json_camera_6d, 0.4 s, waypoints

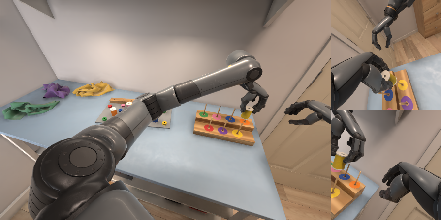R 526 28 540, -18 37 91, 7 -92 38, 23, tips 17 27 123, 25 66 125, 6 66 125, -14 67 121. L 358 -2 555, -1 78 62, -100 1 -3, 29, tips 17 -24 124, 25 -69 125, 6 -69 125, -13 -41 59. Base. Head 41 40. Camera 547, 0 -77 -64
{"right": {"position": [0.526, 0.028, 0.540], "rotation": [-0.981, -0.135, -0.141, 0.072, -0.921, 0.383], "gripper": 0.023, "thumb": [0.017, 0.027, 0.123], "index": [0.025, 0.066, 0.125], "middle": [0.006, 0.066, 0.125], "ring": [-0.014, 0.067, 0.121]}, "left": {"position": [0.358, -0.002, 0.555], "rotation": [0.030, 0.620, -0.784, -0.999, 0.011, -0.030], "gripper": 0.029, "thumb": [0.017, -0.024, 0.124], "index": [0.025, -0.069, 0.125], "middle": [0.006, -0.069, 0.125], "ring": [-0.013, -0.041, 0.059]}, "base": [0.000, 0.000, 0.000], "head": [0.715, 0.697]}

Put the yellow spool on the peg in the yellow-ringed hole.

{"right": {"position": [0.525, 0.027, 0.540], "rotation": [-0.981, -0.135, -0.141, 0.071, -0.921, 0.383], "gripper": 0.023, "thumb": [0.017, 0.027, 0.123], "index": [0.025, 0.066, 0.125], "middle": [0.006, 0.066, 0.125], "ring": [-0.015, 0.067, 0.121]}, "left": {"position": [0.366, 0.043, 0.594], "rotation": [0.033, 0.621, -0.783, -0.999, 0.012, -0.033], "gripper": 0.014, "thumb": [0.018, -0.029, 0.123], "index": [0.025, -0.066, 0.124], "middle": [0.006, -0.066, 0.124], "ring": [-0.013, -0.041, 0.059]}, "base": [0.000, 0.000, 0.000], "head": [0.714, 0.697]}
